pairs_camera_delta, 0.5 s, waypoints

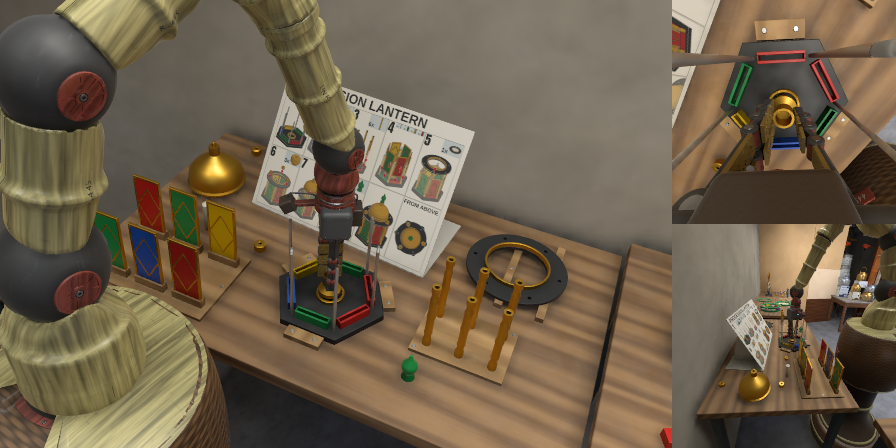R -10 92 1220, -5 76 65, 8 65 -76, 26. Base. Camera 929, 4 -76 -65

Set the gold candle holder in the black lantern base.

position x=+0 y=+9 z=+8 rotation rx=+0.0 ry=+0.0 rz=-0.1 grip=-6 | base forward=+0 left=+0 turn_left=+0.0
